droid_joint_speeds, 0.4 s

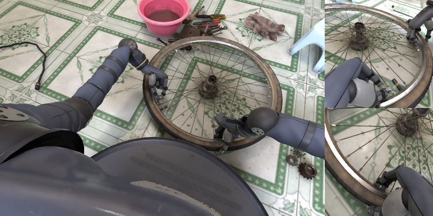R joints 63 39 -102 110 56 -60 62, 368 -90 61, -50 -2 -87, 81 35 -47, 35, tips 15 20 125, 23 70 126, 6 69 125, -10 43 56, -22 42 51. L joints 25 22 -11 67 74 -96 -31, 462 193 73, -62 -35 -71, -60 78 14, 0, tips 17 -37 124, 16 -55 126, 6 -45 62, -10 -43 56, -22 -42 51. Torso joints 9. Camera 109 26 701, 43 19 -88, 40 -92 0

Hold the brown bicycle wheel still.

[0.00, 0.00, 0.00, 0.00, 0.00, 0.00, 0.00, 0.79, 0.000, -0.010, 0.004, 0.001, 0.005, 0.003, 0.000, 0.005, 0.002, 0.000, 0.000, 0.000, 0.000, 0.000, 0.000, -0.16, 0.07, -0.02, 0.48, -0.20, 0.16, 0.21, 1.00, -0.002, -0.003, -0.001, 0.000, 0.000, 0.000, 0.000, 0.000, 0.000, 0.000, 0.000, 0.000, 0.000, 0.000, 0.000, 0.000]
